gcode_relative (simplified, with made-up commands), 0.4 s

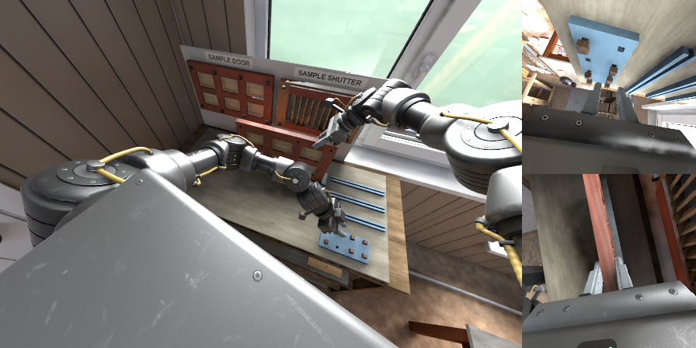R 629 137 238, -11 49 -87, 97 22 0, 22. L 443 -88 82, 15 -69 -71, 98 22 0, 28. Base. Head 34 54. Camera 108 40 708, 48 33 -81, 56 -83 0

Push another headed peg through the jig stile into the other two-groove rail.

T1 G91 G1 X0.0 Y0.0 Z0.0 A0.0 B0.0 C0.0 S0.0
T2 G91 G1 X0.5 Y0.7 Z-17.7
